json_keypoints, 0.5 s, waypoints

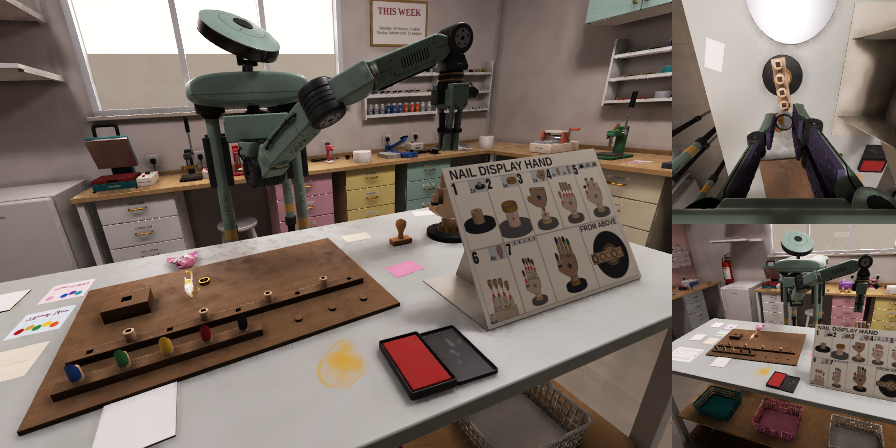R 557 456 279, 0 -1 -100, 100 -1 0, 21. Base. Camera 1282 -126 378, -89 31 -34, 34 94 -6
{"arm": {"points": [556.7, 457.1, 399.3, 536.0, 456.4, 279.4, 577.1, 456.1, 279.3]}, "base": [0.0, 0.0, 0.000]}

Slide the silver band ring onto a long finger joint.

{"arm": {"points": [556.7, 456.1, 348.9, 546.7, 455.6, 228.9, 566.7, 455.5, 228.9]}}
